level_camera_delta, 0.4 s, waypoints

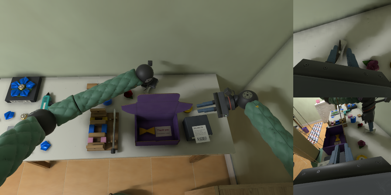R 273 834 390, -92 39 -3, -3 0 100, 16. L 37 961 597, 14 95 28, 89 0 -45, 29. Base. Camera 1786, 2 88 47, 100 -2 0

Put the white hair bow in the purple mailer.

R497495515500500501497 L499487500500500500503 B500500500
